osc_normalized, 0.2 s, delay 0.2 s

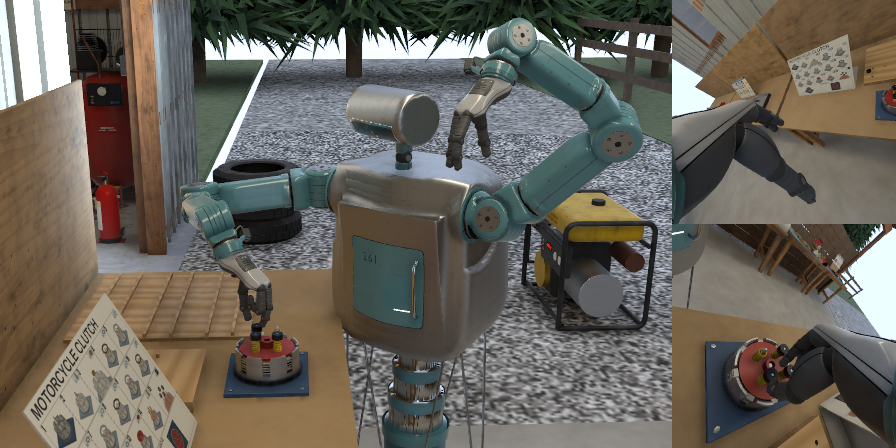R 462 -106 123, 0 0 -100, 8 100 0, 17, tips 15 24 124, 15 70 125, 7 44 74. L 325 306 496, 0 0 -100, -100 0 0, 96, tips 15 12 123, 21 -106 124, 4 -106 125. Base. Camera 1563 1000 776, -75 -60 -28, -63 78 0

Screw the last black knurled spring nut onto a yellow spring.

[0.198, -0.041, 0.009, -0.001, 0.001, -0.214, 0.63, 0.000, 0.000, 0.000, 0.000, 0.000, 0.000, 0.000, 0.000, 0.000, 0.000, 0.000, 0.000, 0.000, 0.000, 0.000, -1.00, 0.000, 0.000, 0.000, 0.000, 0.000, 0.000, 0.000, 0.000, 0.000, 0.000, 0.000, 0.000]
